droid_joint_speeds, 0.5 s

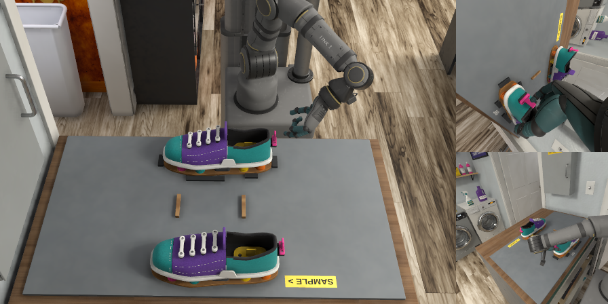R joints -14 8 25 100 -47 96 36, 373 68 1002, -44 -69 -57, 90 -30 -32, 33, tips 13 8 104, 13 70 105, 5 36 62. Torso joints 438. Base. Camera 1362 -111 1997, -67 1 -75, 1 100 1

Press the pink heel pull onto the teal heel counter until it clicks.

[-0.03, -0.02, 0.11, 0.22, -0.08, -0.17, -1.09, 0.59, 0.000, 0.000, 0.000, 0.000, 0.000, 0.000, 0.000, 0.000, 0.000, 0.000, 0.000, 0.000, 0.000]
